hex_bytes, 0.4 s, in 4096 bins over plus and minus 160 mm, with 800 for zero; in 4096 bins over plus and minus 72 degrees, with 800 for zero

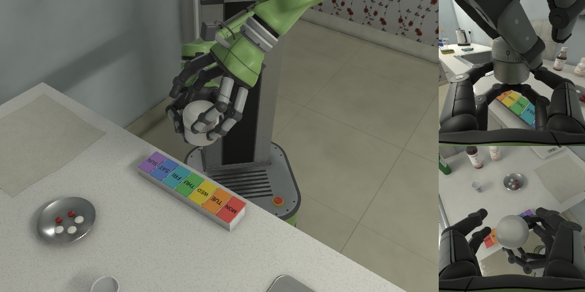R -41 440 532, -63 72 -29, -42 0 91, 82, tips 19 -49 146, 18 49 146, -18 49 147, -18 -48 146. L -30 500 543, 6 0 -100, -100 -1 -6, 55, tips 18 35 146, 18 -36 147, -18 -5 139, -18 5 139. Camera 633, 0 70 71, 100 0 0

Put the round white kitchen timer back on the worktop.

7DE7F77DD8008008009618008CE80180073080180073E8008008C7803800800800800800800AF5800800800800800800800800800800800800
